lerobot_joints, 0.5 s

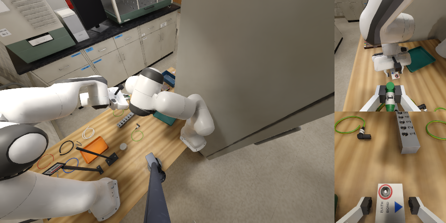R joints -111 -49 124 135 96 82 19, 467 -176 22, -17 69 -71, 97 25 0, 62. L joints 28 12 10 128 96 40 48, 488 -65 231, 2 -86 -52, -100 -2 0, 13. Camera -104 -36 897, 42 -27 -86, -54 -84 0
{"right_j1.pos": -110.9, "right_j2.pos": -49.0, "right_j3.pos": 124.1, "right_j4.pos": 135.0, "right_j5.pos": 96.1, "right_j6.pos": 81.8, "right_j7.pos": 18.6, "right_grip.pos": 77, "left_j1.pos": 28.0, "left_j2.pos": 11.7, "left_j3.pos": 10.3, "left_j4.pos": 128.2, "left_j5.pos": 95.7, "left_j6.pos": 40.3, "left_j7.pos": 48.5, "left_grip.pos": 17}

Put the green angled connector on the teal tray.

{"right_j1.pos": -104.8, "right_j2.pos": -38.7, "right_j3.pos": 114.2, "right_j4.pos": 138.7, "right_j5.pos": 89.7, "right_j6.pos": 83.0, "right_j7.pos": 25.0, "right_grip.pos": 62, "left_j1.pos": 28.0, "left_j2.pos": 11.6, "left_j3.pos": 10.3, "left_j4.pos": 128.2, "left_j5.pos": 95.6, "left_j6.pos": 40.3, "left_j7.pos": 48.5, "left_grip.pos": 0}
